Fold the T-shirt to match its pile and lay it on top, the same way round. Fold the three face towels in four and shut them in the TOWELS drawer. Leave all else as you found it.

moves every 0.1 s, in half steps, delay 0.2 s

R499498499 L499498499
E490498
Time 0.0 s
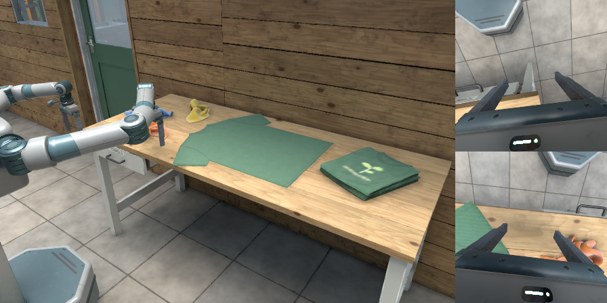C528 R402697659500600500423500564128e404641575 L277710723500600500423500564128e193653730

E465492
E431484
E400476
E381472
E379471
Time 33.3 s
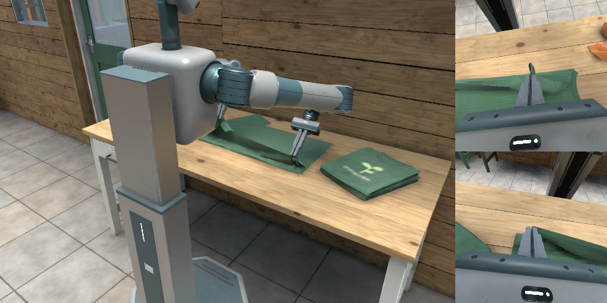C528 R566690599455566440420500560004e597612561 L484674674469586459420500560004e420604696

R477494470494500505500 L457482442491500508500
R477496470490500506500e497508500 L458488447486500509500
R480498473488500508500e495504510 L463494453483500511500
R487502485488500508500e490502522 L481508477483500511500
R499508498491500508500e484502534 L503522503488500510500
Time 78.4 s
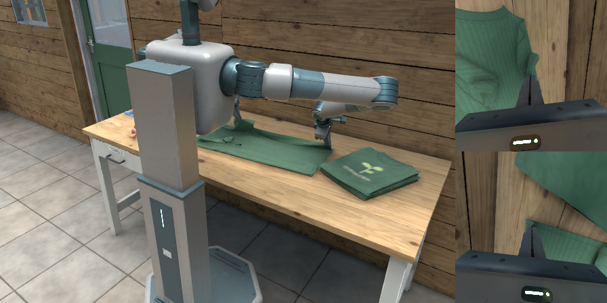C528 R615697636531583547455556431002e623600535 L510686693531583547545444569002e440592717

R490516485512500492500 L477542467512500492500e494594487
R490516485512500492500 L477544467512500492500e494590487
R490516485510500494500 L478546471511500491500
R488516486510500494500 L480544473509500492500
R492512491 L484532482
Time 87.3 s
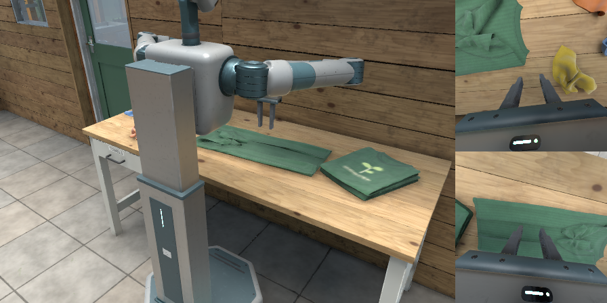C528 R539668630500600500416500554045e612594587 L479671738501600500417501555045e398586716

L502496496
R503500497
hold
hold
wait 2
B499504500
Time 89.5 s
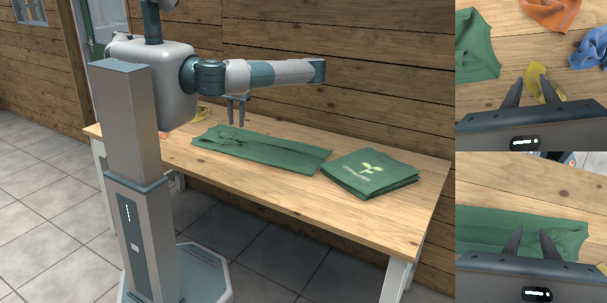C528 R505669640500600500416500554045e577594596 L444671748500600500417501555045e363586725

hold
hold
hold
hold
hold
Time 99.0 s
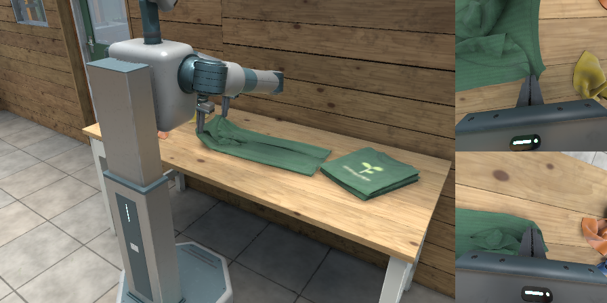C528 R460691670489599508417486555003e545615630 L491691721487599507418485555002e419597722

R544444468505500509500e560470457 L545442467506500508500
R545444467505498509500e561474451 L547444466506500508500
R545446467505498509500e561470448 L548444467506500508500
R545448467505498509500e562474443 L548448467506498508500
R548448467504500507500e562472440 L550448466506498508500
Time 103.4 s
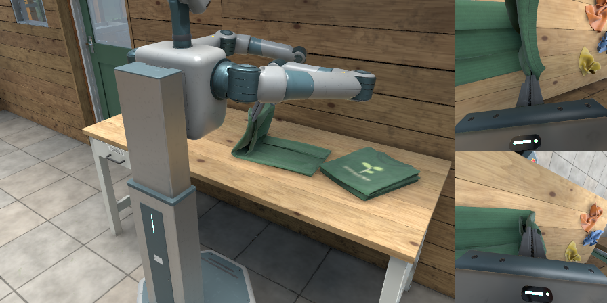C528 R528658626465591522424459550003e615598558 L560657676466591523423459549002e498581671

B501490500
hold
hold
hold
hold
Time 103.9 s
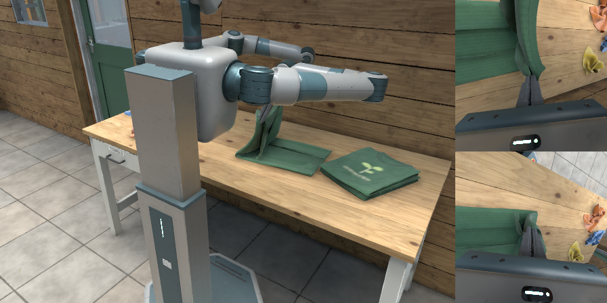C528 R531657624466591522423459550003e620598555 L563657674466592522423460549002e502581668

hold
hold
hold
hold
hold
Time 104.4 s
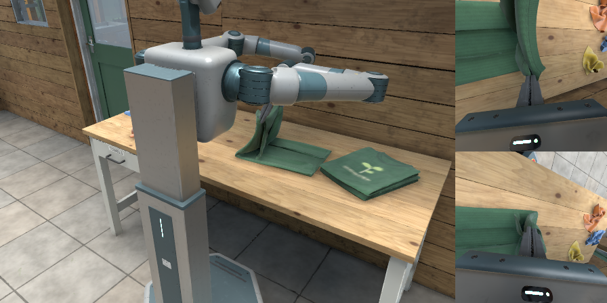C528 R532658623465591522424459550003e620598554 L564657673466591522423459549002e503581668

hold
hold
hold
L496498501
R494498502 L494498502
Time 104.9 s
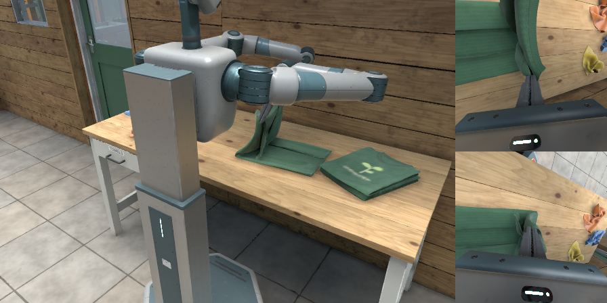C528 R532658623465591522424459550003e620598554 L564657673466591522423459549002e503581668

L491498502 B500499500
R493498504 L491498502 B500497500
R490498503 L490498503 B500496500
R490498503 L490498503 B500495500
R487498506 L487498506 B500495500
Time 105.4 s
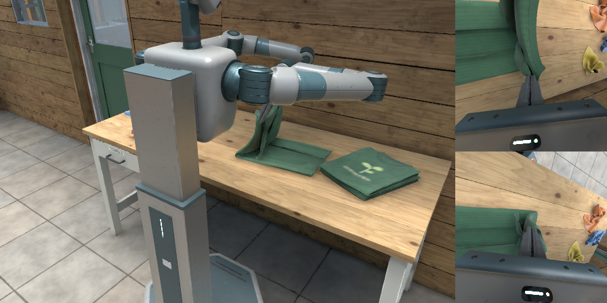C528 R532658623465591522424459550003e621598555 L564657673466591522423459549002e503581668

R484498509 L484496509 B501494500
R481498511 L481496511 B501493500
R479498512 L479498512 B500492500
R479500512 L478498511 B500491500
R476498512 L476498512 B501490500
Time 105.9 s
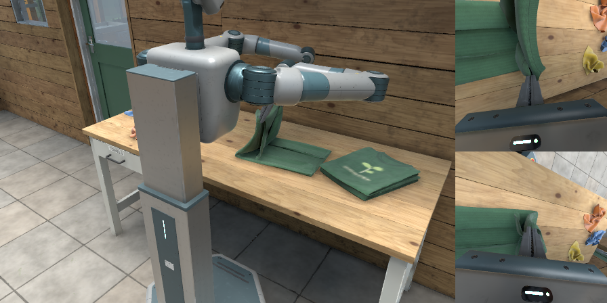C528 R533658623465591522424459550003e622599557 L564657673466591522423460549002e503580669

R475498513 L475496513 B501490500
R473498517 L473498517 B500489500
R470498517 L470498517 B500488500
R467498517 L467498517 B501487500
R467498517 L467498517 B501487500
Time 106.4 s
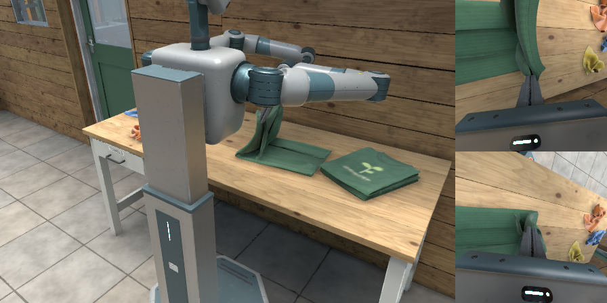C528 R533658623465591522424459550003e625600559 L564657673466591522423460549002e504580669

R467500520 L467498520 B501486500
R465498521 L464498522 B501485500
R464498522 L464498522e470494523 B501485500
R464498522 L461498522e474494522 B500485500
R460498523 L461498522 B500484500
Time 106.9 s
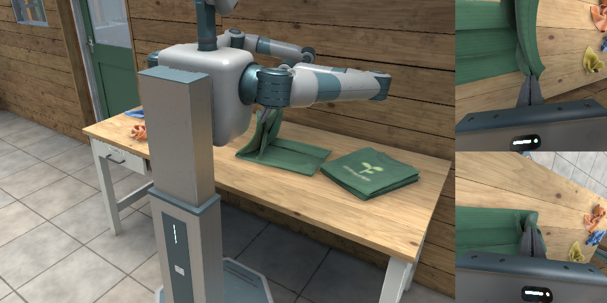C528 R533658623465591522424459550003e627600563 L565657673466591522423460549002e504579670

R460498523 L460498523 B501484500
R460498523 L460498523 B501483500
R461498525 L459498526 B501483499
R459498526 L458498525 B501483500
R458498525 L458496525 B501483500
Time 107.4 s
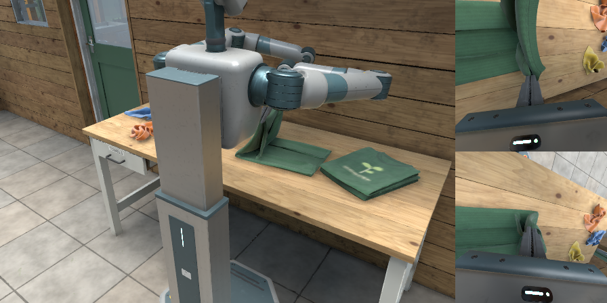C528 R533658623465591522424459550003e629601566 L565657673466591522423460549002e505578670

R457498526e471496543 L458498525 B501482500
R458498525 L458498525 B501482500
R459498526 L459498526 B501483500
R461498525 L459498526 B501483500
R458498525 L459498526e467494517 B501482500
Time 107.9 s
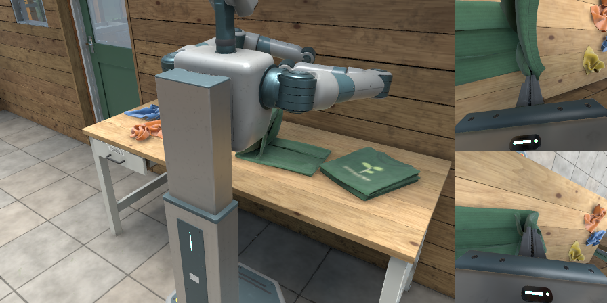C528 R533658623466591522424459550003e631601570 L565657673466591522423460549002e505578670

R458498525 L458498525 B501482500
R460498523 L460496523 B501483500
R460498523 L461496522 B501484500
R461498525 L460498523 B501484500
R461498522 L460498523 B500484500
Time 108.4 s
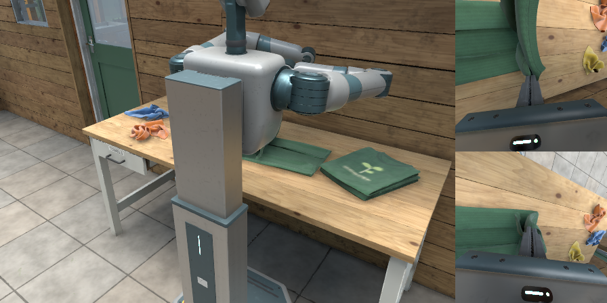C528 R533658623465591522424459550003e632601573 L565657673466591522423459549002e505576669

R464498522 L461498522 B500484500
R464498520 L464498520 B501484500
R464498520 L467498520 B501485499
R468498521 L468500521 B501486499
R467498520 L467498520 B501486500
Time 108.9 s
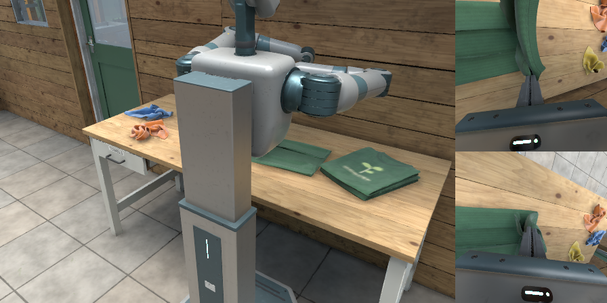C528 R533658623466591522424459550003e633601574 L564657673466592522423460550002e504576667

R469498519 L467496520 B501487501
R470498517 L470496517e475496508 B500488500
R472498516 L472496516e480498507 B500488499
R473498515 L473498515e481496505 B501489500
R476498512 L476498512 B501490500
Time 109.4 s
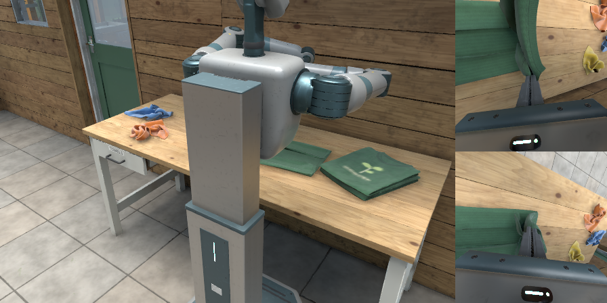C528 R532658623466591522424459550003e633602574 L564657673466592522423460550002e504575665

R479498512 L478498514 B500490500
R479498512 L479498512 B500491500
R481496508 L482496507 B501492500
R484498509 L484496506 B501493500
R486498509 L485498507 B500494500
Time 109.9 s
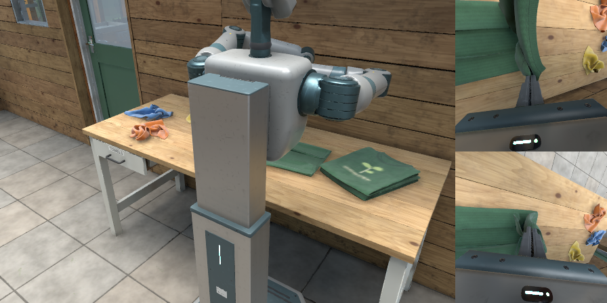C528 R532658623466591522424459550003e633602575 L564657673466591522423460550002e504575664

R487498506 L488498507 B500495500
R488498502 L490498503 B500496500
R491498502 L491496502 B500497500
R496498501
L497498500
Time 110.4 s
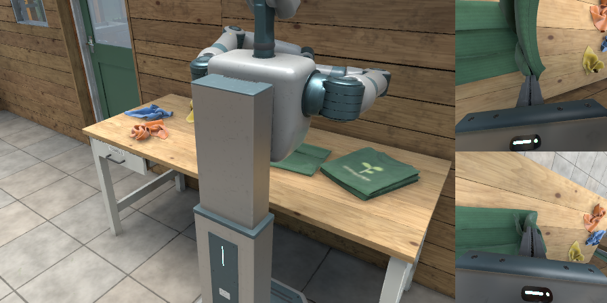C528 R532658623466591522424459550003e632602575 L564657674466591522423460550002e504575663

R497498500 L497498500
L499498498
hold
hold
R514500507501500502500 L512500505501500502500
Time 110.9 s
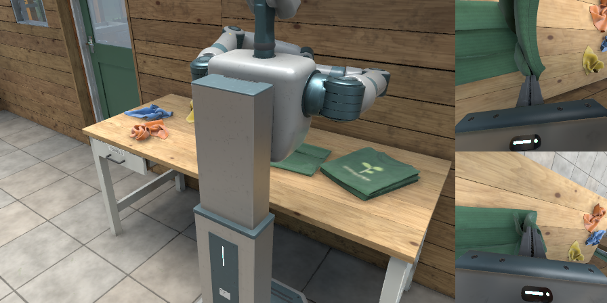C528 R531658624466591522424459550003e632602575 L563657674466591522423460550002e503575663

R526502515503500503500 L526502515503500503500
R540508516504500505500 L538508517502500506500
R546512511504500505500 L544514512505500506500
R545518501505500506500 L544520502505502506500
R539524493505500506500 L539526493505502506500
R535530486505500506500 L535530486505502506500
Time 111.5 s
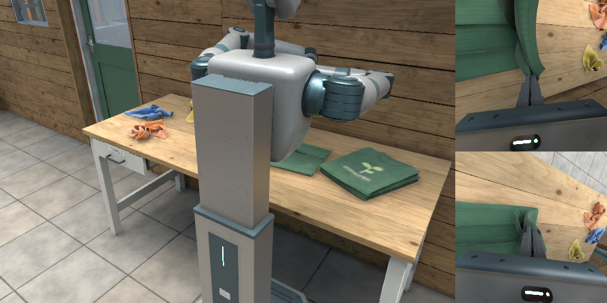C528 R537659627464590523424457549003e637604571 L569659677464590523424457549002e512577661

R533534483505500506500 L533532483505500506500
R532536479 L530534480505500506500
R530536477504500505500 L530536477
R530536477504500505500 L530534477504500505500
R529536476504500505500 L529534476
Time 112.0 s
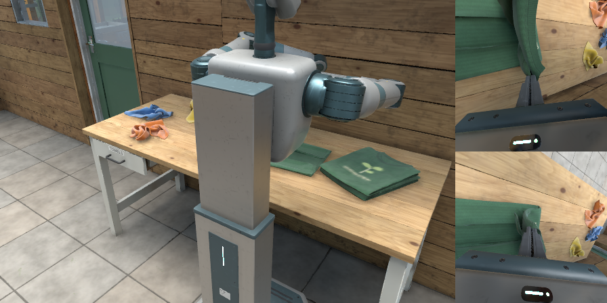C528 R544666624460588526426452548003e645611563 L576666675460588526426452548002e522582657

R528534474504500505500 L529534473504500505500
R528532471502500506500 L528532471504500505500e551526473
R528530471504500505500 L528530468504500505500e554522471
R528530468504500505500 L527530470504500505500
R527530467504500505500 L527530467504500505500
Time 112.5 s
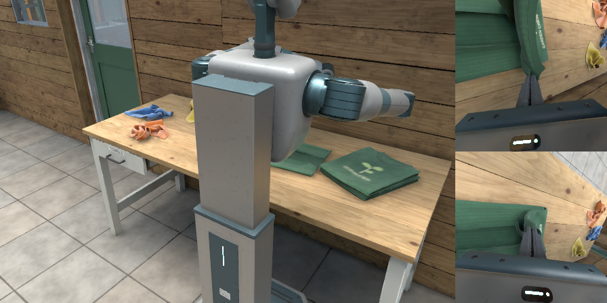C528 R550673620457586528428449547003e651618554 L582673670457586528428449547002e531587653

R527530467502500506500e533520449 L527528467504500505500
R526530465502500506500 L527528467504502505500
R527528467502500506500 L527528467504502505500
R527528467504500505500 L527528467504500505500
R527528467504500505500 L527528467504500505500
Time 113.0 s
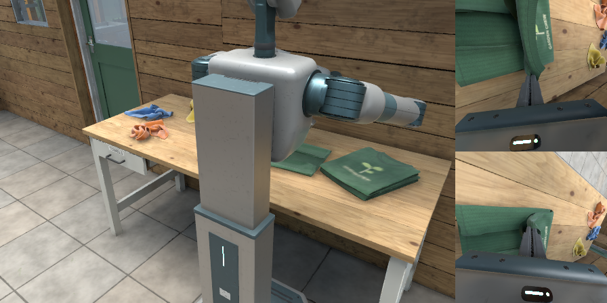C528 R556679614454584530430445546003e657622544 L587679664454584530430445546002e539592647

R527530467504500505500 L527528467504500505500
R527530467504500505500 L525528468504500505500
R527530467502500506500 L528528468504500505500
R527528467504500505500 L527528467504500505500
R527528467502500506500 L527528467504500505500
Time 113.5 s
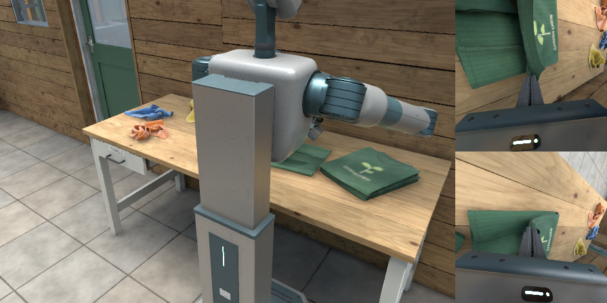C528 R562685607451581532432442544003e661627533 L593685658451581532432442544002e548598640

R528528468504500505500 L527528467504500505500
R527528470504500505500 L528528468504502505500
R527530470504500505500 L527528470504502505500
R530528470504500505500 L528528471504502505500
R530528470502500506500e517502446 L528528471504500505500
